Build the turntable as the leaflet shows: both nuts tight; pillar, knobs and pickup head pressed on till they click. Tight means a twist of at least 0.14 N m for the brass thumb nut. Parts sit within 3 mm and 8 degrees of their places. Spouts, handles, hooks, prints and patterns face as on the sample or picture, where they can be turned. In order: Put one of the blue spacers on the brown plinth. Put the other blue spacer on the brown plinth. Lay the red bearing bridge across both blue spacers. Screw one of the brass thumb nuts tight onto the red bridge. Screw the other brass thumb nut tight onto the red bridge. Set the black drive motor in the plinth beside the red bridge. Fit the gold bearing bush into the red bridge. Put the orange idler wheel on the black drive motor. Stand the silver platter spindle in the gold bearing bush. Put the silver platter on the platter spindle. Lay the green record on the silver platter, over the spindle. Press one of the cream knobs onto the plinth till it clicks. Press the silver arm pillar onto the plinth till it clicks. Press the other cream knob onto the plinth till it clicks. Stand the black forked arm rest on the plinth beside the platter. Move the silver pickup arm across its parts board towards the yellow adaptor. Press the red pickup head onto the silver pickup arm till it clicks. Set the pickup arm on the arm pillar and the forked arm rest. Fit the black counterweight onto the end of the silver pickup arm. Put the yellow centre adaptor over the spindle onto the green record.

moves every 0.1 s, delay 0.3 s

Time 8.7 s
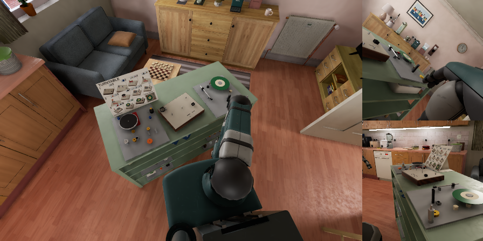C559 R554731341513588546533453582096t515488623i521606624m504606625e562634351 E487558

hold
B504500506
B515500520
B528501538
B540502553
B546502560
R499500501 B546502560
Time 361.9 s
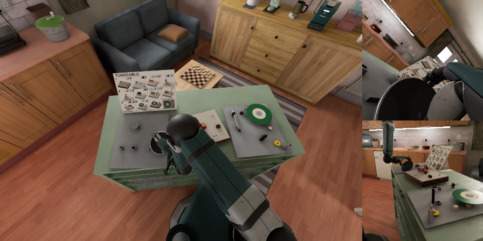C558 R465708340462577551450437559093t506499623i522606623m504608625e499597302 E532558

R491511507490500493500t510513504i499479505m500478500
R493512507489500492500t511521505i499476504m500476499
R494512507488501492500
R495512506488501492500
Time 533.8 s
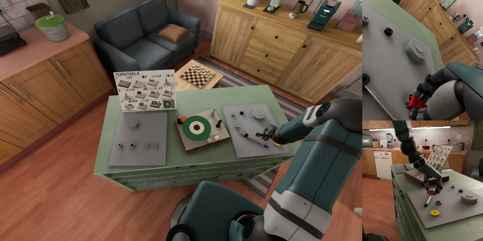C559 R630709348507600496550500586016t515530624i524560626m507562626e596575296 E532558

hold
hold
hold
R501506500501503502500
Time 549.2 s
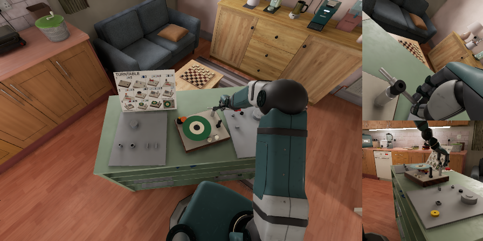C559 R563693394504600502505498600003t515536624i523555625m507554625e559572309 E532558

hold
R501500501
hold
hold
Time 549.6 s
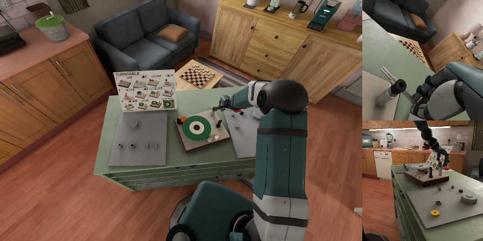C559 R563693393504600502505498600003t515536624i523555625m507554625e559572309 E532558

hold
R500500499
R500501498500501501500
R500502498
R500503499
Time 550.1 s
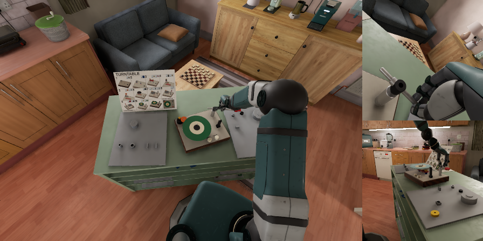C559 R564693393504600502505498600003t515536624i523555625m507554625e559572309 E532558

R500504500
R500505500
R500505500
R500505500
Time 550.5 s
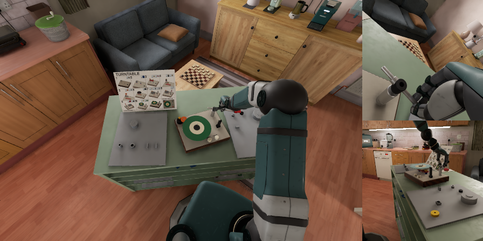C559 R563694393503600502506498600003t516536624i523555625m507554625e559572310 E532558

hold
hold
hold
Rt500506499i500498500m499497499
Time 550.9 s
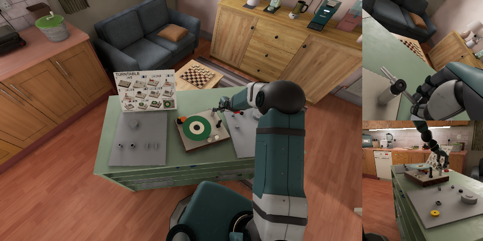C559 R563696393503600502506498600003t516537624i523555625m507554625e559574310 E532558

Rt500499500i500499500m500499500
Rt500498500i500502500m500502500
Rt500496499i500504499m501504499
hold
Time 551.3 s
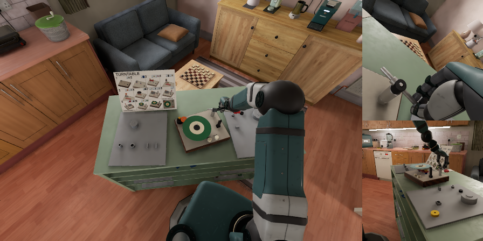C559 R563696393503600502506498600004t516536624i524556625m507554625e559574310 E532558

Rt500498500i500503500m500505500
Rt500500501i500502501m499504501
hold
R501500500496501501500i500501500
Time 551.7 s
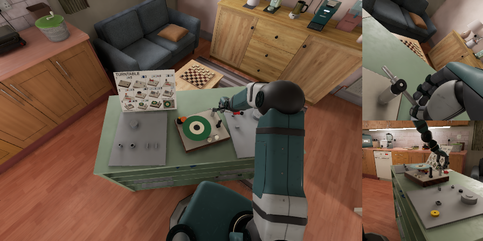C559 R563696393503600502506498600011t516532624i524559625m508558624e559574310 E532558

R501501501489502502500
R501502502484502503500
R501502503482502503500
R501501503482502503500
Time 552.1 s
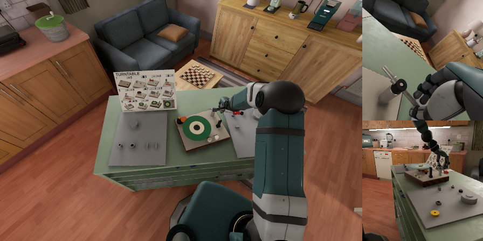C558 R564696393502600498507502600013t516533625i524561625m507561625e559575311 E532558

R501501502483502503500
R502501502483502502500
R502502502483503502500
R501503502483503502500
